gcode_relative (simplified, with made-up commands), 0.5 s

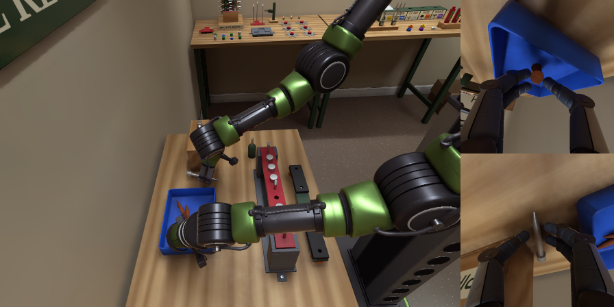R 601 -125 27, 18 -5 -98, 31 95 0, 23, tips 0 -21 145, 12 19 147, -12 19 146. L 646 91 58, 13 -60 -79, 91 39 -14, 18, tips 0 18 145, 12 -18 147, -12 -16 145. Base. Camera 513 455 684, 2 -72 -69, -100 1 -3

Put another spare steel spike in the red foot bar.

T1 G91 G1 X-0.5 Y0.7 Z-5.3 A0.0 B0.0 C0.0 S23.1
T2 G91 G1 X-3.4 Y13.2 Z82.1 A-0.1 B0.1 C0.5 S31.3
T2 M100 (thumb) 0.0 6.0 1.0
T2 M100 (index) 0.0 -4.9 0.1
T2 M100 (middle) 0.0 -4.9 1.4
